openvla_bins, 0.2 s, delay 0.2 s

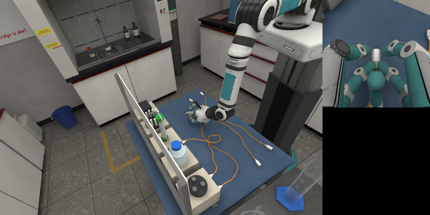R 187 47 1006, -46 9 88, 88 18 44, 24, tips 0 -28 146, 27 -9 147, 5 9 147, 12 -17 93, -10 -1 147. Base. Camera 775, -18 -73 -66

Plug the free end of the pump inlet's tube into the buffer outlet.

133 132 107 125 109 107 32 128 128 128 128 128 128 128 128 128 128 128 128 128 128 128 128 128 128
